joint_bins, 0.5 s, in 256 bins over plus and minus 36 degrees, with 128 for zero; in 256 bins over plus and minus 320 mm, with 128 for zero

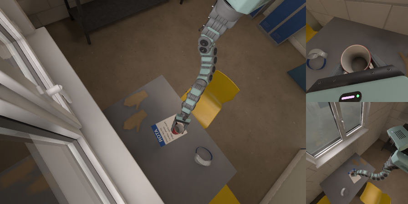R joints -23 -2 -22 24 -25 -17 -28, 498 384 953, 52 43 -74, 64 -77 1, 79. Torso joints 544. Base. Camera 952 255 2171, -33 -13 -93, -78 60 19

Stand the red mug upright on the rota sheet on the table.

144 131 156 108 190 148 115 159 128 128 128 128
